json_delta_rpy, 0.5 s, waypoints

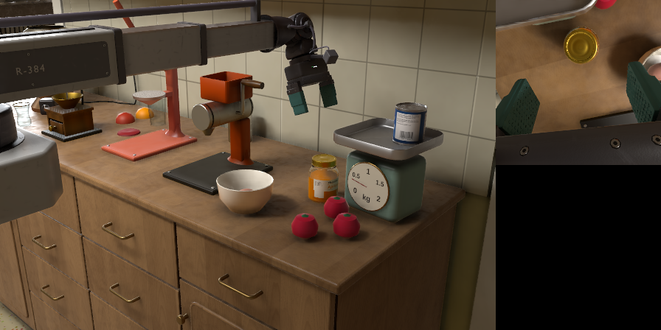R 787 -127 231, -3 -37 -93, -100 9 0, 94. Camera -239 -869 554, 68 64 -35, 68 -73 -1

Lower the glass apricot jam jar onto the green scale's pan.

{"arm": {"position": {"x": -0.2, "y": -0.2, "z": -121.4}, "rotation": {"roll": 0.9, "pitch": -0.1, "yaw": 0.1}}}
